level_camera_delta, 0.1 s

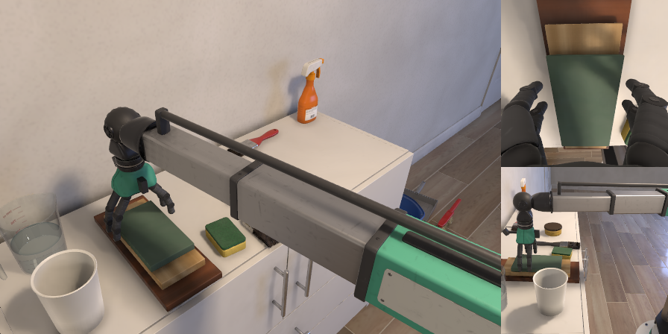R -255 640 731, 0 100 -1, 75 0 66, 125, tips 18 -71 147, 18 71 147, -18 70 147, -18 -71 147. Camera 708, 0 56 83, 100 0 0

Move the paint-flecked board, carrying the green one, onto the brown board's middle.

R500472500500500500499t500500500i500500500m500500500r500501500
